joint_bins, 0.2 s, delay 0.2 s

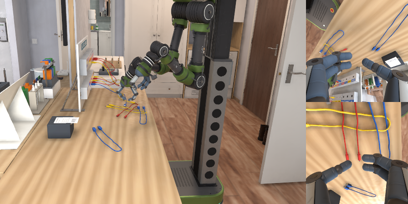R joints -48 13 91 -33 -82 -112, 464 126 893, 2 12 -99, -94 34 2, 22, tips 0 -20 130, 12 19 131, -12 19 131. L joints 34 -6 137 10 -87 -162, 421 367 1035, 22 -26 -94, 76 65 0, 21, tips 0 19 130, 12 -19 131, -12 -19 131. Torso joints 688. Base. Camera 529 1759 1429, -13 -94 -31, -99 12 5

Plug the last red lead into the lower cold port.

127 129 118 127 135 134 43 128 128 128 128 128 128 128 128 128 128 128 128 128 128 128 42 128 128 128 128 128 128 128 128 128 128 128 128 128
